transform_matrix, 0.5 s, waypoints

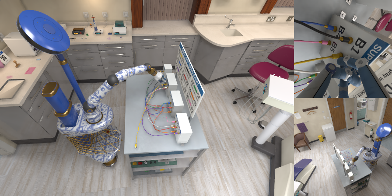R 761 214 1027, 72 -7 -69, 69 -5 72, 11, tips 0 29 102, -1 -7 137, -3 4 143. Base. Camera 496 -793 1968, 6 65 -75, 100 -7 2
matrix: 0.082 0.689 0.720 0.761 0.997 -0.049 -0.068 0.214 -0.011 0.724 -0.690 1.027; gripper: 0.011; thumb: 0.000 0.029 0.102; index: -0.001 -0.007 0.137; middle: -0.003 0.004 0.143
base: 0.000 0.000 0.000

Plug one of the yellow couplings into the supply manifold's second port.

matrix: 0.031 0.702 0.711 0.738 0.999 -0.013 -0.031 0.213 -0.013 0.712 -0.702 1.032; gripper: 0.012; thumb: 0.000 0.028 0.103; index: -0.006 -0.001 0.136; middle: 0.007 -0.003 0.135
